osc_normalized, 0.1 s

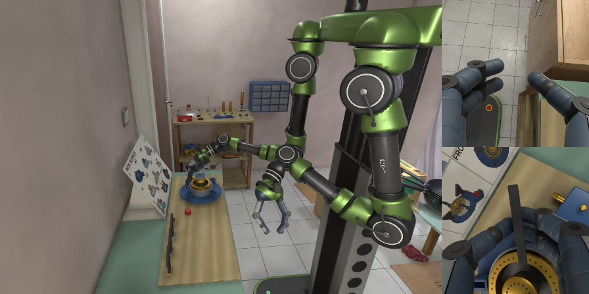R 550 -403 111, 55 -26 -79, -73 -62 -30, 2, tips 0 -8 145, 12 10 146, -12 11 146. L 293 219 231, 0 67 -74, 100 0 0, 26, tips 0 22 145, 12 -21 146, -12 -21 146. Base. Camera 519 831 784, -9 -91 -40, -99 10 0

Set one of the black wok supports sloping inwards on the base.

[0.000, 0.001, -0.004, 0.003, 0.015, 0.000, 0.99, 0.000, 0.000, 0.000, 0.000, 0.000, 0.000, 0.000, 0.000, 0.000, 0.000, 0.000, 0.000, 0.000, 0.000, 0.000, 0.59, 0.000, 0.000, 0.000, 0.000, 0.000, 0.000, 0.000, 0.000, 0.000, 0.000, 0.000, 0.000]
